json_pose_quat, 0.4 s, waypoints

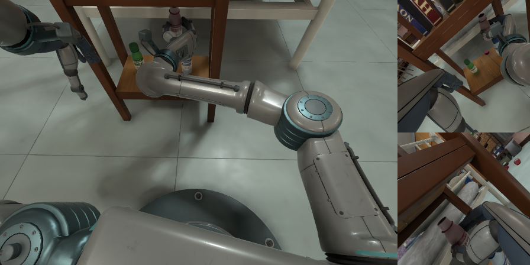R 633 209 373, 86 51 0, 51 -86 2, 31, tips 17 22 122, 24 69 122, 10 68 127, -8 28 65, -17 31 57. L 370 335 382, 0 0 -100, -95 -31 0, 93, tips 15 10 122, 21 -103 119, 4 -105 123, -13 -106 119, -28 -102 98. Camera 116 16 664, 50 12 -86, 24 -97 0
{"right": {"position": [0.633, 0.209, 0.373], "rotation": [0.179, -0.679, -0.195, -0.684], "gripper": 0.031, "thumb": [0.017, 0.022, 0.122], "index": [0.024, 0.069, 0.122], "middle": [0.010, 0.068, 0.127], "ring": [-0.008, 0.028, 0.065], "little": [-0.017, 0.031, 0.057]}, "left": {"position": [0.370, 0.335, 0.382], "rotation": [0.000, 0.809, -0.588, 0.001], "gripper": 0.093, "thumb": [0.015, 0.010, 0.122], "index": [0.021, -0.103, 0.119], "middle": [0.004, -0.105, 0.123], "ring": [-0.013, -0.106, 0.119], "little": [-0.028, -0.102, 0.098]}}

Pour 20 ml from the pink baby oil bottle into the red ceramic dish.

{"right": {"position": [0.542, 0.205, 0.364], "rotation": [0.184, -0.705, -0.215, -0.650], "gripper": 0.016, "thumb": [0.017, 0.047, 0.115], "index": [0.023, 0.067, 0.122], "middle": [0.006, 0.043, 0.117], "ring": [-0.008, 0.028, 0.063], "little": [-0.016, 0.031, 0.057]}}
